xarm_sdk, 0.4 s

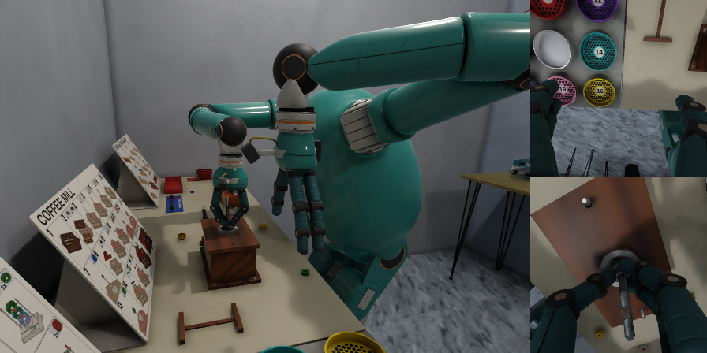R 358 78 133, 4 -1 -100, 93 -36 4, 2, tips 0 -11 146, 12 8 147, -12 9 147. L 312 404 251, 0 0 -100, 0 -100 0, 126, tips 0 75 145, 12 -74 147, -12 -74 147. Base. Camera 486 840 442, -28 -93 -24, -96 28 2
right.set_servo_cartesian([358.1, 78.0, 132.9, 177.5, -0.1, 68.6])
right.set_gripper_position(14)
right.move_thumb(0.0, -10.7, 145.7)
right.move_index(11.5, 7.6, 147.1)
right.move_middle(-11.5, 9.5, 146.8)
left.set_servo_cartesian([311.7, 404.2, 251.1, -179.7, -0.3, 0.0])
left.set_gripper_position(850)
left.move_thumb(0.0, 75.1, 145.4)
left.move_index(11.5, -74.1, 146.5)
left.move_middle(-11.5, -74.1, 146.5)
base.move(0.0, 0.0, 0.0)

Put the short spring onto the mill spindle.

right.set_servo_cartesian([358.1, 78.0, 138.8, 177.6, -0.1, 68.6])
right.set_gripper_position(53)
right.move_thumb(0.0, -14.0, 145.9)
right.move_index(11.5, 11.3, 147.2)
right.move_middle(-11.5, 12.5, 147.0)
base.move(0.0, 0.2, 0.0)
